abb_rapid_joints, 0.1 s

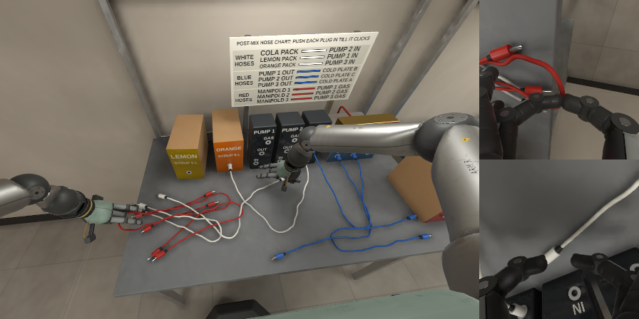R joints 85 40 -117 87 -48 -14 68, 610 -257 46, 28 2 -96, 37 92 12, 25, tips 0 -22 129, 23 103 129, 0 20 130, -23 103 129. L joints 83 68 -115 97 -45 0 27, 501 392 50, 17 -19 -97, 0 98 -20, 0, tips 0 11 131, 23 -78 145, 0 -3 133, -23 -78 145. Torso joints 816. Base. Camera 134 -9 740, 66 -9 -75, -13 -99 0
T_ROB_R: MoveAbsJ [84.7,40.2,-116.6,87.3,-47.7,-13.6,68.3], vmax, fine, tool0;
T_ROB_R: g_MoveTo 25.1;
T_ROB_R: Set_thumb [0.0,-22.4,128.7];
T_ROB_R: Set_index [23.0,102.8,128.9];
T_ROB_R: Set_middle [0.0,20.5,130.4];
T_ROB_R: Set_ring [-23.0,103.2,128.6];
T_ROB_L: MoveAbsJ [83.4,68.1,-115.3,96.5,-44.9,-0.5,27.4], vmax, fine, tool0;
T_ROB_L: g_MoveTo 0.0;
T_ROB_L: Set_thumb [0.0,11.4,131.1];
T_ROB_L: Set_index [23.0,-78.1,145.2];
T_ROB_L: Set_middle [0.0,-3.0,132.7];
T_ROB_L: Set_ring [-23.0,-77.8,144.8];
Set_torso [815.5];
Set_base [0.0,0.0,0.0];

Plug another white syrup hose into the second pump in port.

T_ROB_R: MoveAbsJ [84.7,40.2,-116.6,87.2,-47.7,-13.6,68.3], vmax, fine, tool0;
T_ROB_R: g_MoveTo 25.4;
T_ROB_R: Set_thumb [0.0,-22.3,128.3];
T_ROB_R: Set_index [23.0,103.7,128.8];
T_ROB_R: Set_middle [0.0,19.9,130.7];
T_ROB_R: Set_ring [-23.0,103.3,129.0];
T_ROB_L: MoveAbsJ [81.5,66.9,-114.9,95.8,-43.0,0.7,28.1], vmax, fine, tool0;
T_ROB_L: Set_thumb [0.0,-12.0,110.7];
T_ROB_L: Set_index [23.0,-77.7,145.4];
T_ROB_L: Set_middle [0.0,29.1,99.5];
T_ROB_L: Set_ring [-23.0,-78.5,144.4];
